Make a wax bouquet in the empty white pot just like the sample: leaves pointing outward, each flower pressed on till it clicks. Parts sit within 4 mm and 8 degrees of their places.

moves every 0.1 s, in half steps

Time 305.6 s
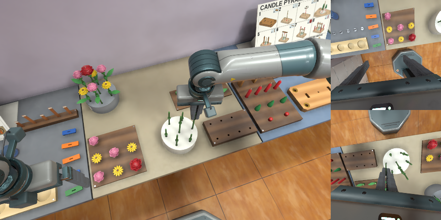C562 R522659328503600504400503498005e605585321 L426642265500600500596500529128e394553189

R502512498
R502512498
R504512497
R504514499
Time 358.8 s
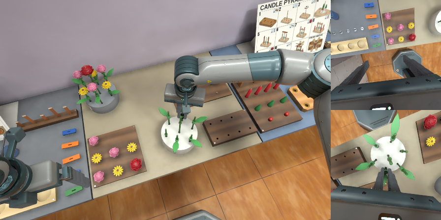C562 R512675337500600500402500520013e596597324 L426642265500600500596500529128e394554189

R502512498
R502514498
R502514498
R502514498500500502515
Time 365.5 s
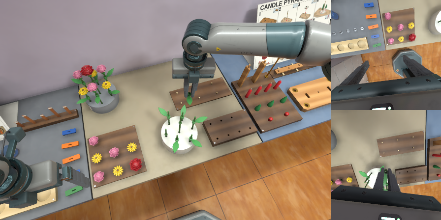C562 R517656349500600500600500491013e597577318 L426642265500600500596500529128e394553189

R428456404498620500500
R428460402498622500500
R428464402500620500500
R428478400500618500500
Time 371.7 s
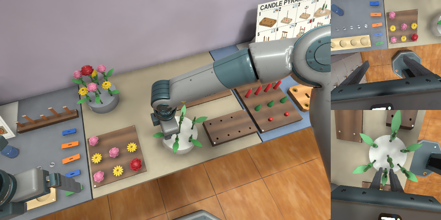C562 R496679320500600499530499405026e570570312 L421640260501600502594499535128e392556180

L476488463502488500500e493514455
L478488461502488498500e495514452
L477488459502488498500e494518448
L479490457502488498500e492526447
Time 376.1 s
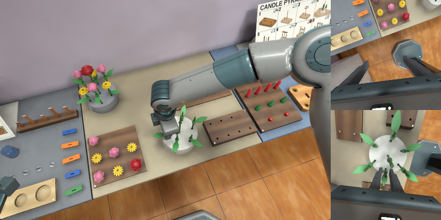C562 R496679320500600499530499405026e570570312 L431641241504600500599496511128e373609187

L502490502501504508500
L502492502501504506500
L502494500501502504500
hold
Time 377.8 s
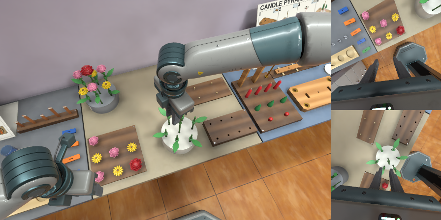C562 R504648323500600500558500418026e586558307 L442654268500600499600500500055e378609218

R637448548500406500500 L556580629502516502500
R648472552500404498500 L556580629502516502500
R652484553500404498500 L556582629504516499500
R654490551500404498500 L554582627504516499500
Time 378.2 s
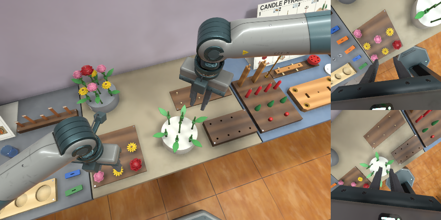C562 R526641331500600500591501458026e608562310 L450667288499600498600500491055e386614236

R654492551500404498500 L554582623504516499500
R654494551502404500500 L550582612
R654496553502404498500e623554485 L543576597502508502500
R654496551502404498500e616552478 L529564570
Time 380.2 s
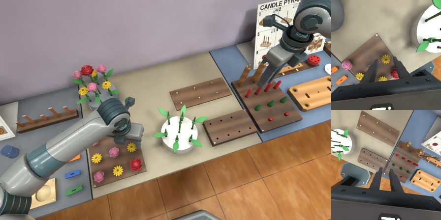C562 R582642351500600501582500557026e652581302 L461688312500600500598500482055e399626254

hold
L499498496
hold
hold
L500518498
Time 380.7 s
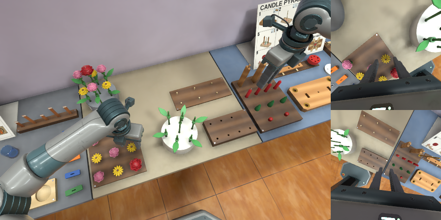C562 R582642351500600501582500557026e652581302 L461687312500600500598500482055e399626254

L498538498
L497552496
L499552496e502524498
L500538498
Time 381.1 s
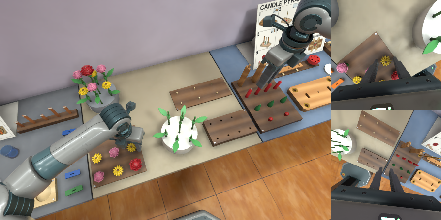C562 R582642351500600501582500557026e652581302 L461695312500600500598500482055e399629253

L500526498
hold
L500506498500500498476
hold
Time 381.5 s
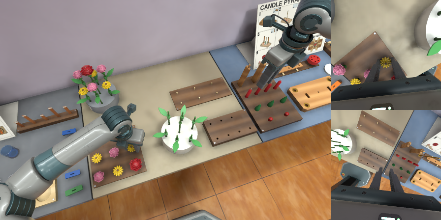C562 R582642351500600501582500557026e652580302 L461698312500600500598500482038e399631253

hold
hold
L500496498500500500492
L500480498
L502456498
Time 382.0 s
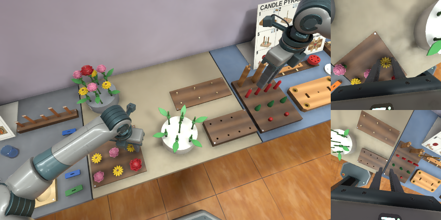C562 R582642351500600501582500557026e652580302 L460697312500600500598500482037e399630253

L506418497
L513388494
L529366491500502500500
L547358487
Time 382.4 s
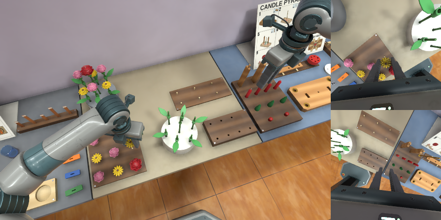C562 R582642351500600501582500557026e652580302 L463680311500600500598500482037e399623255

L570364483500504500500e539420543
L592378482500504500500e553420553
L615398482500504500500e568406558
L633418485498504500500e585414568
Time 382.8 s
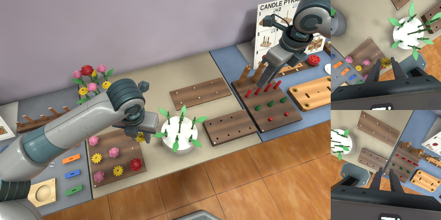C562 R582641351500600501582500557026e652580302 L478661309500600500598500480037e406610262

L645442494498504500500e600430573
L651458505
L653474521500504500500
L649488534502504498500
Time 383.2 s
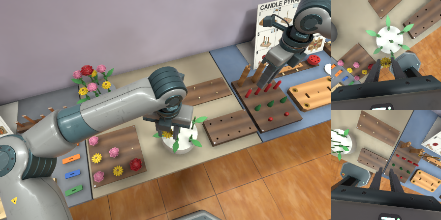C562 R582642351500600501582500557026e652581302 L501655311499600499598501478037e423600274

L635508538502504498500
L613528537
L577540527
L543544516
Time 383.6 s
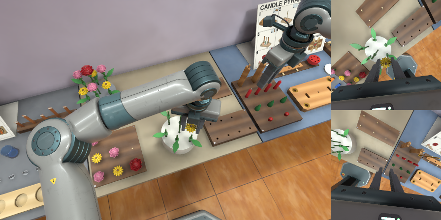C562 R582642351500600501582500557026e652580302 L518659316500600499597500477037e440601283

L517536505
L504526499
hold
hold
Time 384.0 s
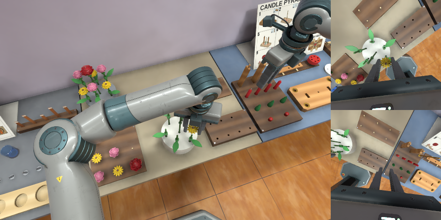C562 R582642351500600501582500557026e652580302 L520663317500600500597500477037e442605284

hold
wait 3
L499502494
L498504490
L498508488
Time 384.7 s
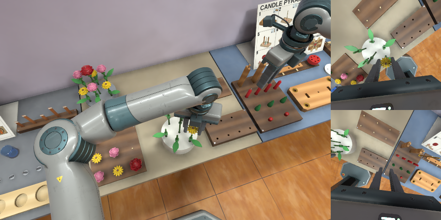C562 R582642351500600501582500557026e652580302 L520663316500600500597500477037e442605284

L496508488
L496510488
L496510490
L499512492
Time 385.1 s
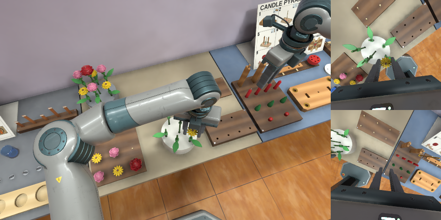C562 R582642351500600501582500557026e652580302 L519665315500600500597500477037e441606283

L499512494
L499514496
L497514496
L498514498
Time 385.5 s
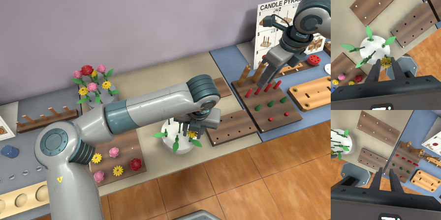C562 R582642351500600501582500557026e652580302 L520667315500600500597500477037e441607284

L498514498
L498512498
L498512498
L498504498
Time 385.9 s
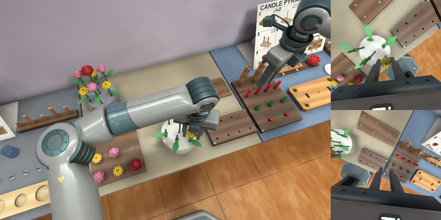C562 R582642351500600501582500557026e652580302 L519670315500600500597500477037e440609284

L498498498498500498500
L498494498
L498492498495500497500
L498492498497500496500
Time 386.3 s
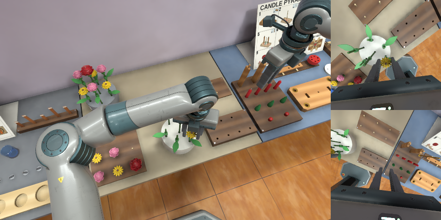C562 R582642351500600501582500557026e652581302 L519669315501600499597499477037e440609284

L499496496
L499502496
L499506496
hold
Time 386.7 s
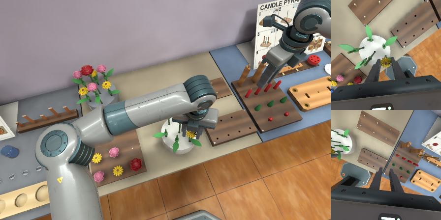C562 R582642351500600501582500557026e652580302 L519670315502600498597498477037e440610283

hold
hold
L500500498500500500516
hold
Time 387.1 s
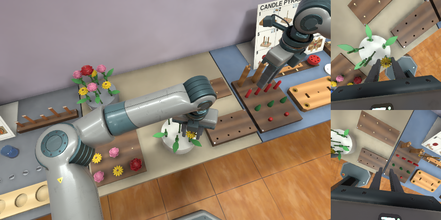C562 R582642351500600501582500557026e652580302 L519670315502600498597498477052e440610283

hold
hold
L499488496
L499470496e500478498
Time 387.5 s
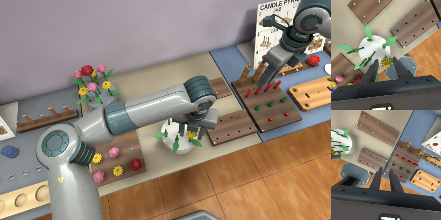C562 R582642351500600501582500557026e652580302 L519670315502600498597498477053e440610283

L495444497
L489420494
L470414488
L444428478
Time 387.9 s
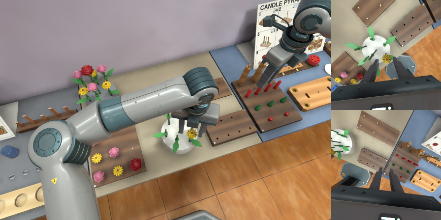C562 R582642351500600501582500557026e652580302 L518660314502600498597498477053e439603282

L414456467500498500500
L386492455
L369518450500496500500
L362540446500496502500
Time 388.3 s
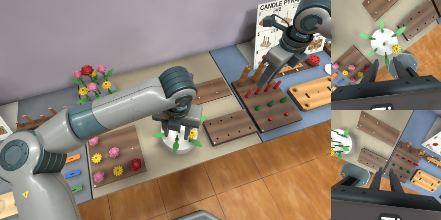C562 R582642351500600501582500557026e652580302 L503656309502600499597498478053e425602275

L362554446500496502500e382538419
L364562448500496502500
L366566448500496502500
L368570448
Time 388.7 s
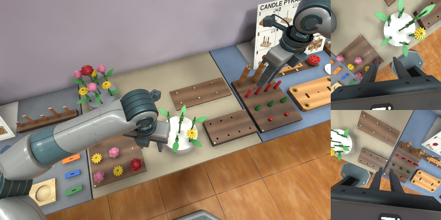C562 R582642351500600500582500557026e652580302 L481665301501600500598499480053e406608262

L368572448500496502500
L369574450
L377572452500496502500
L390568456
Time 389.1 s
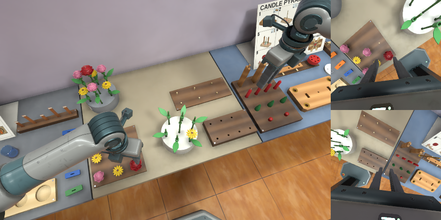C562 R582642351500600501582500557026e652580302 L461677294501600500598499482053e391616245

L414560465
L441548475
L467536485
L485524492
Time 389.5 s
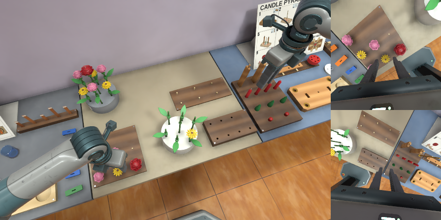C562 R582641351500600501582500557026e652580302 L449686289501600500598499482053e385621234

L493516497
Le503498504
hold
hold
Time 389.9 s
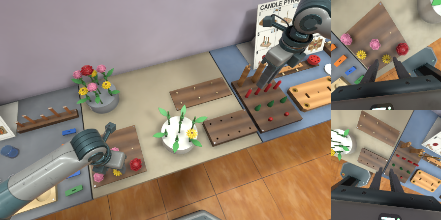C562 R582642351500600501582500557026e652581302 L448688289500600500598500482053e385622233

hold
hold
L503516495
L505534495
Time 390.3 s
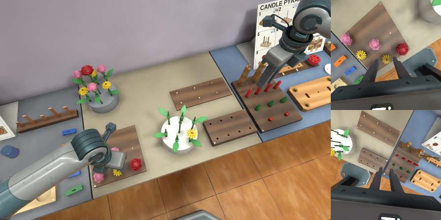C562 R582642351500600501582500557026e652581302 L449689289500600500598500482053e385622233

L505546493
L503546495
L502536498
L502526498
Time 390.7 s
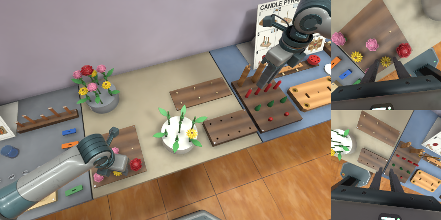C562 R582642351500600501582500557026e652581302 L449696289500600500598500482053e385626233

hold
L500506498500500500477
hold
hold
hold
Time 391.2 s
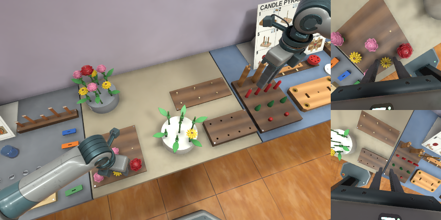C562 R582642351500600501582500557026e652581302 L449697289500600500598500482053e385627233

hold
hold
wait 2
L500494498502500500492
L502478498
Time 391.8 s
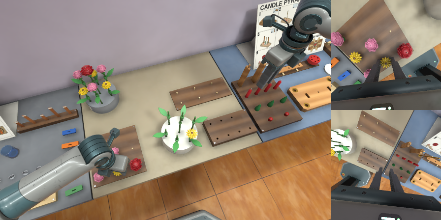C562 R582642351500600501582500557026e652581302 L449697289500600500598500482037e385627233

L504456501
L517428520500500500500
L532408540
L553398567
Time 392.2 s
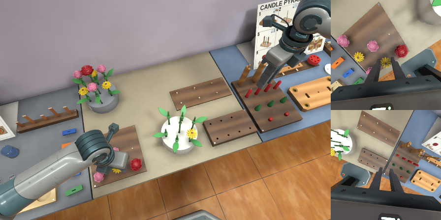C562 R582641351500600501582500557026e652581302 L451688291501600500598500482037e386623236

Re496500503 L570398584498502500500e565444603
L584404596500504500500e580442613
L593410601
L599418602502504500500
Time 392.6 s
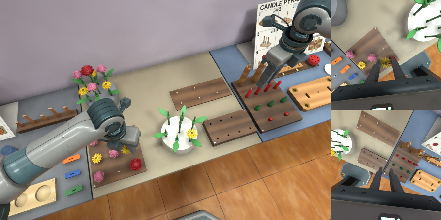C562 R582642351500600501582500557026e652581302 L463673305500600499598499481037e397614252

L604422599502504500500
L610426596
L615430591502504500500
L621434587
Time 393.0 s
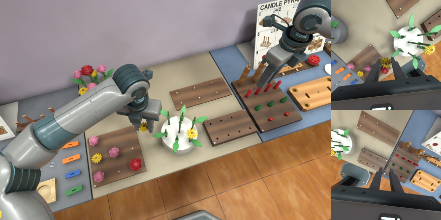C562 R582642351500600501582500557026e652581302 L480661321500600499598499479037e414607268

L626442582502504500500e634456580
L633454576
L635470572502504502500
L619500561
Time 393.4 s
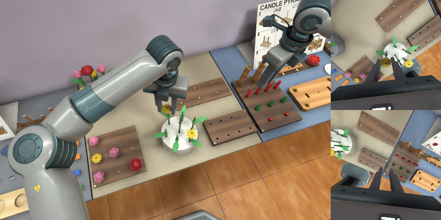C562 R582642351500600501582500557026e652581302 L500654334500600499597499477037e436601281

L596526548
L561542529
L533546515
L513538506
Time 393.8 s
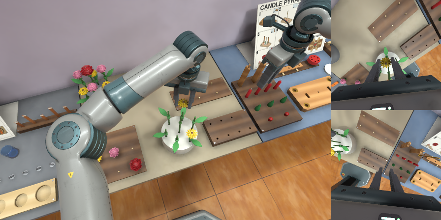C562 R582642351500600501582500557026e652580302 L513658341499600499597501477037e449603286

L504528499502500498500
hold
hold
hold
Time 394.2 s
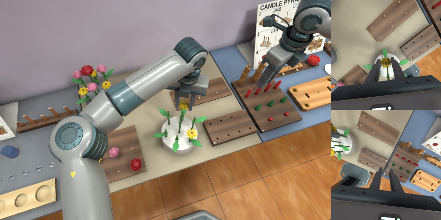C562 R582642351500600501582500557026e652580302 L514662341500600500597500477037e449605286

hold
hold
L497502494
L497504492
L496508488
